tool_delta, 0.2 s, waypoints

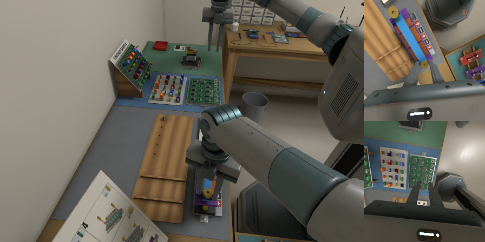R 159 434 999, -1 100 0, 99 1 -11, 28. L 88 559 332, 0 100 0, 89 0 -45, 33. Base. Camera 669, 2 67 75, 100 -3 0

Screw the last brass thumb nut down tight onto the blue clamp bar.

R501500500 L500500499500500566481 B499500500
